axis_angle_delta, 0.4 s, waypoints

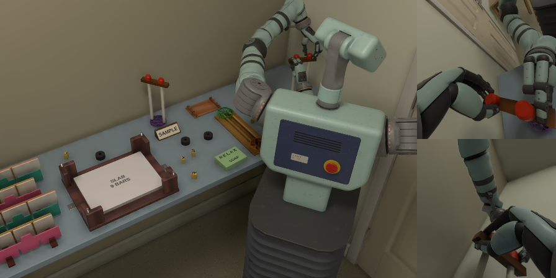R 563 211 198, 82 57 0, 0 0 100, 2, tips 13 29 104, 13 48 106, 6 38 52. L 601 150 221, 0 1 -100, 17 99 1, 18, tips 12 -24 104, 20 -55 105, 5 -55 104. Base. Camera -1104 -79 1221, 70 28 -66, 37 -93 0

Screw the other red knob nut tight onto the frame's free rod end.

right position: 0.0 0.2 -0.1; rotation: -0.63 0.78 -0.06 0.1; gripper: 0.0; thumb: 0.4 2.9 -1.4; index: 0.8 -3.5 -2.2; middle: 0.0 0.0 0.0
left position: -0.1 0.2 0.2; rotation: 0.00 -0.01 1.00 43.9; gripper: 2.7; thumb: 0.1 0.4 0.0; index: 0.0 -0.6 0.0; middle: 0.0 -0.5 0.0
base: 0.0 0.0 0.0
